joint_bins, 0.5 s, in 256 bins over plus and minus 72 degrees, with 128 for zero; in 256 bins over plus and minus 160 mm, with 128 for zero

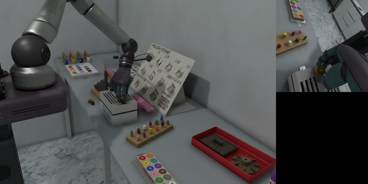R joints -49 58 -43 98 18 70 138, 421 52 123, 0 0 -100, -74 -67 0, 17, tips 11 31 124, 25 60 124, 5 64 126, -10 43 56, -22 42 51. Torso joints 749. Base. Camera -23 -860 599, 45 80 -40, 87 -49 1

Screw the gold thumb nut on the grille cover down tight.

128 128 128 128 128 128 128 81 117 98 138 132 146 133 128 149 135 128 127 130 128 128 128 128 128 128 128
